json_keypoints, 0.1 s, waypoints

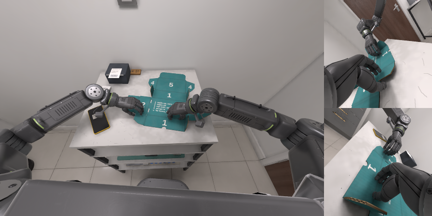R 420 -43 865, 7 1 -100, 24 97 3, 28, tips 5 20 103, 18 60 105, 3 60 105, -10 59 102, -23 62 92. L 435 147 870, 2 -34 -94, -7 94 -34, 28, tips 13 -19 105, 18 -60 105, 3 -60 105, -10 -60 102, -23 -62 92. Base. Camera 122 6 1357, 59 3 -81, 6 -100 0
{"right": {"points": [411.2, -44.5, 984.3, 413.9, -66.5, 864.0, 425.5, -20.3, 865.3], "thumb": [5.0, 19.6, 103.5], "index": [18.4, 59.9, 104.9], "middle": [2.9, 59.8, 105.3], "ring": [-10.1, 59.5, 101.9], "little": [-23.1, 61.7, 91.6]}, "left": {"points": [432.0, 188.3, 982.7, 433.0, 169.7, 861.7, 436.1, 124.7, 878.2], "thumb": [12.9, -19.0, 104.6], "index": [17.7, -59.5, 105.5], "middle": [3.4, -59.9, 105.4], "ring": [-10.5, -60.1, 102.2], "little": [-23.0, -61.7, 91.8]}, "base": [0.0, 0.0, 0.000]}

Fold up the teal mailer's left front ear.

{"right": {"points": [414.0, -46.2, 971.1, 416.1, -70.8, 851.2, 427.6, -23.5, 851.6], "thumb": [3.0, 18.9, 103.6], "index": [18.2, 58.6, 105.4], "middle": [3.8, 59.3, 105.5], "little": [-23.7, 61.0, 92.2]}, "left": {"points": [432.3, 176.0, 983.6, 433.2, 157.7, 862.7, 436.5, 113.0, 878.9], "thumb": [12.9, -18.8, 104.6], "index": [17.6, -59.3, 105.4], "middle": [3.4, -59.7, 105.3], "ring": [-10.5, -60.6, 102.2], "little": [-22.9, -61.5, 92.0]}}
